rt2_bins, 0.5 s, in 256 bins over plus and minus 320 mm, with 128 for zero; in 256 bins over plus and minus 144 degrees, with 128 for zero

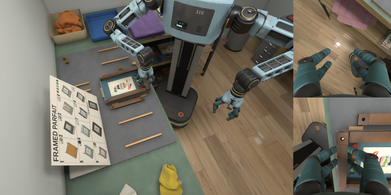R 345 -143 842, -2 -1 -100, 71 -70 -1, 20, tips 19 -17 130, 19 19 131, -19 18 131, -19 -17 130. L 403 313 904, 24 -4 -97, -17 -99 0, 55, tips 19 35 131, 19 -35 131, -19 -35 131, -19 35 131. Base. Camera 908 134 1636, -49 -24 -84, -43 90 -1

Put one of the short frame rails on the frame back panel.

0 128 128 125 128 128 128 244 128 128 128 128 128 128 128 128 128 128 128 128 128 128 128 128 128 128 129 128 128 128 128 128 128 128 128 128 128 128 128 128 128 128
